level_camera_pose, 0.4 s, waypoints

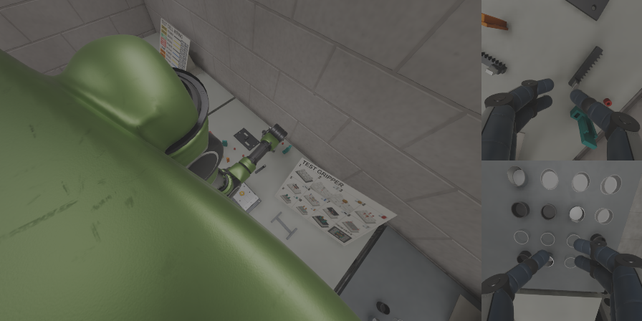R 619 747 -434, 0 100 0, -63 0 -78, 30, tips 0 -24 146, 12 23 146, -12 23 146. L 197 851 503, -1 100 0, 41 1 91, 20, tips 0 19 146, 12 -18 146, -12 -18 147. Base. Camera 930, 0 90 43, 100 0 0
R655687142500600500437500422030t500500500i500500500m500500500 L549713376499600500541501591020t500500500i500500500m500500500 B500500500

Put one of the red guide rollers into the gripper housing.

R655687141500600500437500422030i500501500m500501500 L568719392499600500537500593020
